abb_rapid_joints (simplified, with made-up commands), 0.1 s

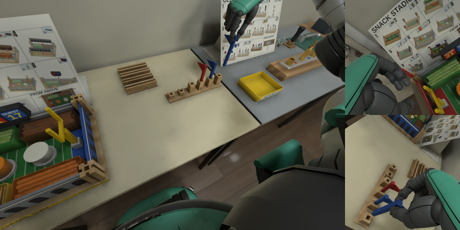R joints 95 63 -68 51 114 -111 -93, 494 -473 221, -1 -1 -100, -1 100 -1, 0, tips 22 39 125, 22 59 126, 7 43 74, -10 40 66, -22 39 60. L joints 94 104 -60 120 94 -78 19, 401 420 292, -2 -2 -100, -100 0 2, 22, tips 15 -28 124, 24 -65 126, 6 -65 126, -10 -40 66, -21 -39 59. Torso joints 224. Base. Head -26 48. Camera 132 -35 463, 49 -29 -82, -43 -90 6
T_ROB_R: MoveAbsJ [95.5,63.2,-67.8,51.0,114.2,-110.6,-92.7], v10, fine, tool0;
T_ROB_R: g_MoveTo 0.0;
T_ROB_R: Set_thumb [21.9,38.8,124.9];
T_ROB_R: Set_index [21.7,59.3,125.5];
T_ROB_R: Set_middle [6.6,43.3,73.8];
T_ROB_R: Set_ring [-9.9,40.3,66.1];
T_ROB_R: Set_little [-21.6,38.9,59.6];
T_ROB_L: MoveAbsJ [94.4,104.3,-59.6,120.3,94.3,-77.7,18.6], v10, fine, tool0;
T_ROB_L: g_MoveTo 22.0;
T_ROB_L: Set_thumb [15.4,-28.2,124.3];
T_ROB_L: Set_index [23.6,-64.9,125.6];
T_ROB_L: Set_middle [6.2,-65.4,125.5];
T_ROB_L: Set_ring [-10.4,-40.3,65.7];
T_ROB_L: Set_little [-21.2,-39.5,59.4];
Set_torso [224.1];
Set_base [0.0,0.0,0.0];
Set_head [-26.0,47.9];

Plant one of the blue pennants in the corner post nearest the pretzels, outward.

T_ROB_R: MoveAbsJ [99.2,61.5,-66.5,48.8,112.6,-114.1,-90.6], v200, fine, tool0;
T_ROB_R: Set_thumb [22.1,46.0,122.5];
T_ROB_R: Set_index [21.1,53.5,123.9];
T_ROB_R: Set_middle [6.1,43.4,74.2];
T_ROB_R: Set_ring [-9.8,40.6,65.6];
T_ROB_R: Set_little [-21.4,38.9,58.8];
T_ROB_L: g_MoveTo 22.2;
T_ROB_L: Set_thumb [15.5,-28.1,124.3];
T_ROB_L: Set_index [23.6,-64.8,125.6];
T_ROB_L: Set_middle [6.2,-65.4,125.6];
T_ROB_L: Set_ring [-10.5,-40.4,65.8];
T_ROB_L: Set_little [-20.8,-39.5,59.3];
Set_base [0.0,-0.2,0.0];
